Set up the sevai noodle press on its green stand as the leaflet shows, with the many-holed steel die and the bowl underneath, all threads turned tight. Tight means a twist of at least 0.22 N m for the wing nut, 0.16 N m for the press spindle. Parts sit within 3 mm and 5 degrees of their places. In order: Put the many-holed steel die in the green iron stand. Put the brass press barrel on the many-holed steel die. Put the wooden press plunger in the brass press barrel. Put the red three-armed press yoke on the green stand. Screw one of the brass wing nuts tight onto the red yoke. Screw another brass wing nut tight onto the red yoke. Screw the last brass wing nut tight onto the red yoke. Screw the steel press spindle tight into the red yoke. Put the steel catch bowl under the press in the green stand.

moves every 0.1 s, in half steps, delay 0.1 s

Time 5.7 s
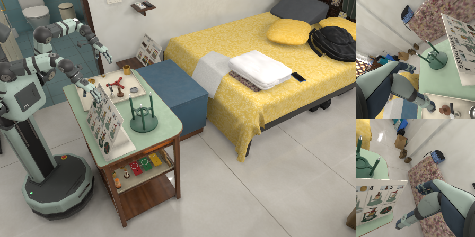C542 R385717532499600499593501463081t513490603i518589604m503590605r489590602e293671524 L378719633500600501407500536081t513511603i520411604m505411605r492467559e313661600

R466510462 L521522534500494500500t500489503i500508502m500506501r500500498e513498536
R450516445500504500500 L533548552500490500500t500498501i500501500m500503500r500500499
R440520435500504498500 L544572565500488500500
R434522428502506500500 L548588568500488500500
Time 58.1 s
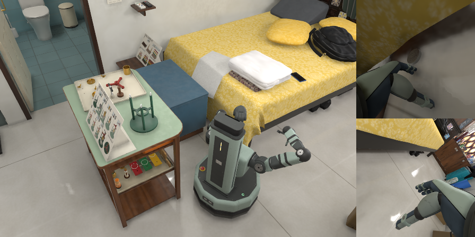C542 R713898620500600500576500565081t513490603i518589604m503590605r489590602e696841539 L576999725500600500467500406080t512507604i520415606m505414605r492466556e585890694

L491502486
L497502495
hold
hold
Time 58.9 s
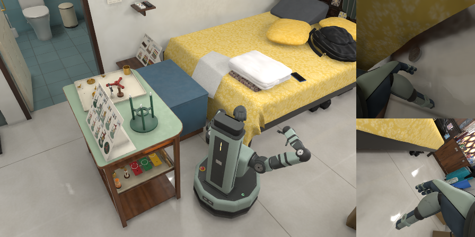C542 R713898620500600500576500565081t513490603i518589604m503590605r489590602e696841539 L575999723501600500468501405080t512507604i520415606m505414605r492466556e585887695

L526488550497470476500
L527496552497468476500
L527500552499468476500
L529502551499468476500
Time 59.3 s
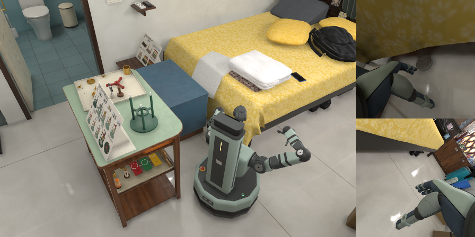C542 R713898620500600500576500565081t513490603i518589604m503590605r489590602e696841539 L580997733517599500488502401080t512507604i520415606m505414605r492466556e580884696

L528502549499468476500
L526500548498470478500
L521500541498476482500
L516500529499482486500
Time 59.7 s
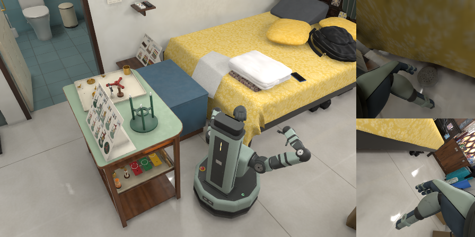C542 R713898620500600500576500565081t513490603i518589604m503590605r489590602e696841539 L586998743533594505511501401080t512507604i520415606m505414605r492466556e575886697

L509500514500490492500
L503498505
hold
hold
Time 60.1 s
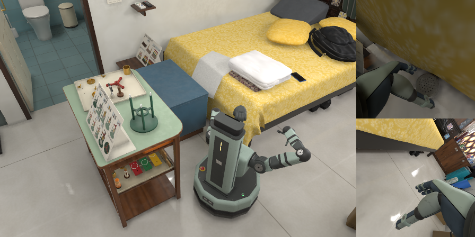C542 R713898620500600500576500565081t513490603i518589604m503590605r489590602e696841539 L589998748539592508520500402080t512507604i520415606m505414605r492466556e574888698

L502500500
L505504503
L507506505
L507506505500498500500
L505506505
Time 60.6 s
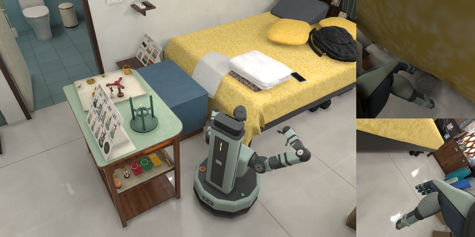C542 R713898620500600500576500565081t513490603i518589604m503590605r489590602e696841539 L590999748539592507519500402080t512507604i520415606m505414605r492466556e574889698

L505508505
L507508505
L507508505
L505510503
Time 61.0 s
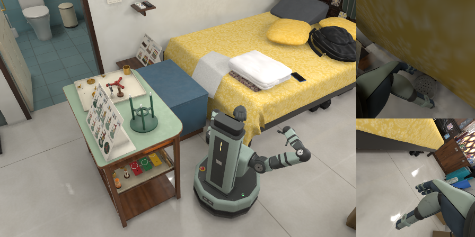C542 R713898620500600500576500565081t513490603i518589604m503590605r489590602e696841539 L591999749538592508520500402080t512507604i520415606m505414605r492466556e575891697

L503510504
L502508502
L502508502
L502510502
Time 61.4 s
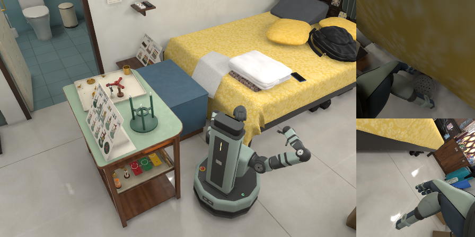C542 R713898620500600500576500565081t513490603i518589604m503590605r489590602e696841539 L592999750538592508520500402080t512507604i520415606m505414605r492466556e575893697

L502508502
L502504500
L500504500
L500504500
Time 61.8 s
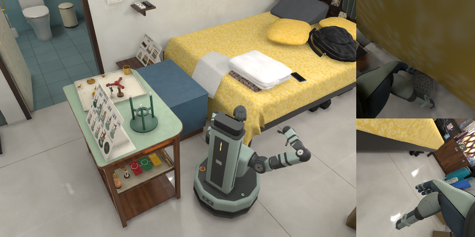C542 R713898620500600500576500565081t513490603i518589604m503590605r489590602e696841539 L592999750538592508520500402080t512507604i520415606m505414605r492466556e576895697

L500498500
Lm500499501
hold
hold
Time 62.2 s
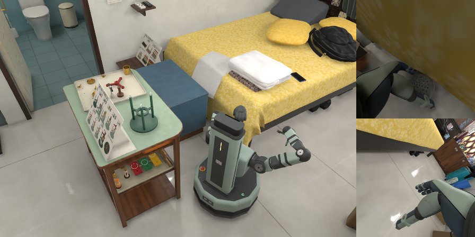C542 R713898620500600500576500565081t513490603i518589604m503590605r489590602e696841539 L592999750538592508520500402080t512507604i520415606m505414605r492466556e576895697

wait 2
Lt500497500m500501500
Lt500494500i500504500m500504500
Lt500494500
Lt500495500m500505500
L500498498t500501500i500503499m500505500
Li500504500m500505500
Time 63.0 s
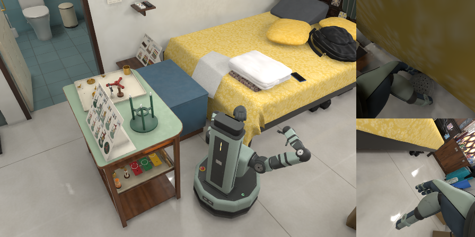C542 R713898620500600500576500565081t513490603i518589604m503590605r489590602e696841539 L592999750538592508520500402070t513501604i520419606m505418605r492466556e576895697

Li500504500m500505500
Li500505500m500505500
Lm500505500
Li500504500m500505500
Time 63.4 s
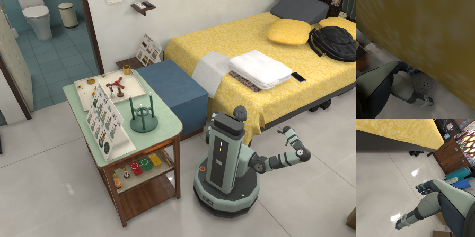C542 R713898620500600500576500565081t513490603i518589604m503590605r489590602e696841539 L592999750538592508520500402066t513503604i519425605m505424605r492466556e576895697

Li500505500m500505500
Li500505500m500505500
Li500505500m500499500
Li500501500
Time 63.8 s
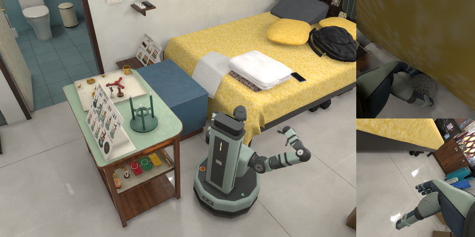C542 R713898620500600500576500565081t513490603i518589604m503590605r489590602e696841539 L592999750538592508520500402062t513504604i519430605m505429605r492466556e576895697

Lt500494501i500501500m500502500r500500499
Lt500489501i500503500m500506499r500500497
Lt500487501i500505500
Li500506500m500505499
Lr500500498
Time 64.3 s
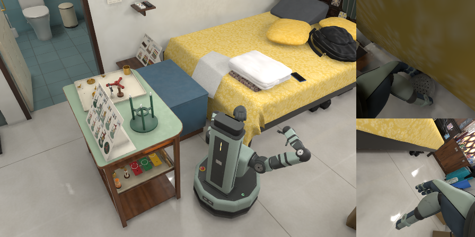C542 R713898620500600500576500565081t513490603i518589604m503590605r489590602e696841539 L592999750538592508520500402060t513502604i520430605m506429605r492466553e576895697

Lr500500498
Lr500500498
hold
Lt501489501r500500498
hold
hold
Lr500499498
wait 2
L492498491
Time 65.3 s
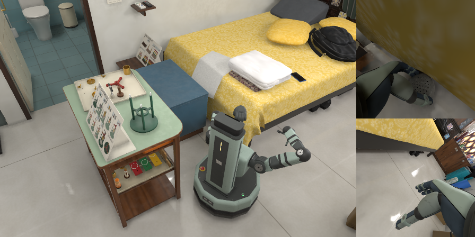C542 R713898620500600500576500565081t513490603i518589604m503590605r489590602e696841539 L592999750538592508520500402060t513502604i520430605m506429605r492465548e576895697

L482498483r500499499
L473498477
L470498473
L465498470
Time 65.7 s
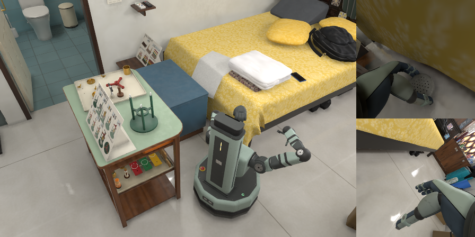C542 R713898620500600500576500565081t513490603i518589604m503590605r489590602e696841539 L588999746538592508520500402060t513502604i520430606m506429605r492464547e574894697

L467498470
L470498473
L477498478
L485498489
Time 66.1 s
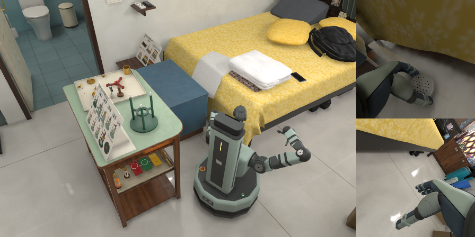C542 R713898620500600500576500565081t513490603i518589604m503590605r489590602e696841539 L582999741538592508520500402060t513502604i520430606m506429605r492464547e572893698

hold
L500498500
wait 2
Lt500495501i500503500m500503500
Lt501500500i500501500m500501500
Lt500501500i500499500m500499500
hold
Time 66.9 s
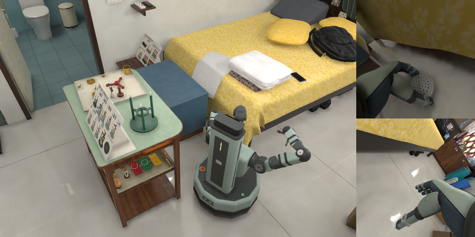C542 R713898620500600500576500565081t513490603i518589604m503590605r489590602e696841539 L581999740538592508520500402061t513503604i520430606m506429605r492464547e571893698

Lt500501500i500498500m500498500
Li500498500m500498500
Lt500504500i500495500m500495500
Lt500506499i500488500m500488500r500501504
Li500490500r500502505
Lt500501500i500492500r500502506
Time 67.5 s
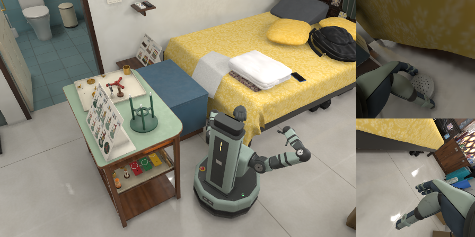C542 R713898620500600500576500565081t513490603i518589604m503590605r489590602e696841539 L581999740538592508520500402077t513509604i520420606m506419606r492465549e571893698

Lr500501505
Lt500498501
Lt500497501r500500502
hold
hold
